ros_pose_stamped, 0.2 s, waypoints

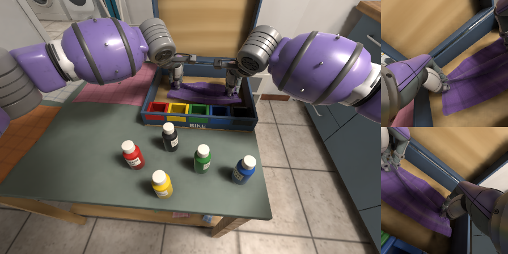R 642 -87 29, 0 0 -100, 100 4 0, 0, tips 15 37 126, 20 52 126, 4 51 126, -13 47 122. L 665 93 30, 1 0 -100, -100 7 -1, 0, tips 15 -36 125, 21 -51 126, 5 -50 125, -12 -47 121. Base. Head 5 52. Camera 189 7 393, 61 5 -79, 9 -100 0
right_pose: {position: {x: 0.6415, y: -0.0870, z: 0.0289}, orientation: {x: -0.694, y: -0.720, z: 0.000, w: 0.003}}
right_gripper: {position: 0.0000}
right_thumb: {thumb_x: 0.0147, thumb_y: 0.0370, thumb_z: 0.1255}
right_index: {index_x: 0.0199, index_y: 0.0517, index_z: 0.1260}
right_middle: {middle_x: 0.0036, middle_y: 0.0510, middle_z: 0.1260}
right_ring: {ring_x: -0.0128, ring_y: 0.0471, ring_z: 0.1216}
left_pose: {position: {x: 0.6649, y: 0.0929, z: 0.0297}, orientation: {x: -0.683, y: 0.730, z: -0.005, w: 0.005}}
left_gripper: {position: 0.0000}
left_thumb: {thumb_x: 0.0154, thumb_y: -0.0363, thumb_z: 0.1252}
left_index: {index_x: 0.0206, index_y: -0.0512, index_z: 0.1259}
left_middle: {middle_x: 0.0046, middle_y: -0.0504, middle_z: 0.1253}
left_ring: {ring_x: -0.0121, ring_y: -0.0471, ring_z: 0.1212}
base: {forward: 0.0000, left: 0.0000, turn_left: 0.000}
head: {pan: 0.088, tilt: 0.907}

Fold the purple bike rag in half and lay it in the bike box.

right_pose: {position: {x: 0.6415, y: -0.0870, z: 0.0309}, orientation: {x: -0.694, y: -0.720, z: 0.000, w: 0.002}}
right_thumb: {thumb_x: 0.0173, thumb_y: 0.0595, thumb_z: 0.1174}
right_index: {index_x: 0.0195, index_y: 0.0375, index_z: 0.1209}
right_middle: {middle_x: 0.0043, middle_y: 0.0445, middle_z: 0.1228}
right_ring: {ring_x: -0.0128, ring_y: 0.0470, ring_z: 0.1216}
left_pose: {position: {x: 0.6652, y: 0.0930, z: 0.0311}, orientation: {x: -0.683, y: 0.730, z: -0.005, w: 0.005}}
left_thumb: {thumb_x: 0.0167, thumb_y: -0.0573, thumb_z: 0.1172}
left_index: {index_x: 0.0195, index_y: -0.0380, index_z: 0.1207}
left_middle: {middle_x: 0.0048, middle_y: -0.0454, middle_z: 0.1229}
left_ring: {ring_x: -0.0120, ring_y: -0.0478, ring_z: 0.1211}
base: {forward: 0.0000, left: 0.0002, turn_left: 0.000}
head: {pan: 0.089, tilt: 0.907}
